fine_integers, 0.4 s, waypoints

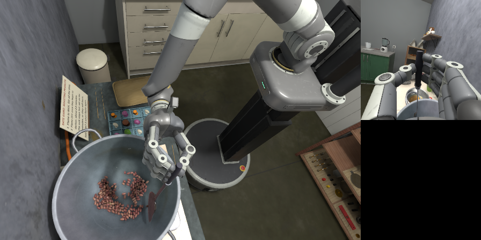R 538 382 479, -5 98 18, 98 2 17, 9, tips 0 -22 175, 30 11 178, 0 11 178, -30 11 178. Base. Camera 615 505 950, -21 -47 -86, -98 11 18
53848,38239,47895,-9646,-12116,-13885,937,0,-2189,17526,3034,1097,17760,0,1078,17760,-3034,1065,17759,0,0,0

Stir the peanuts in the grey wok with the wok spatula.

53178,38431,48045,-9065,-11278,-14099,0,0,577,16265,3034,-546,17015,0,-813,16860,-3034,-325,17133,-1,0,0
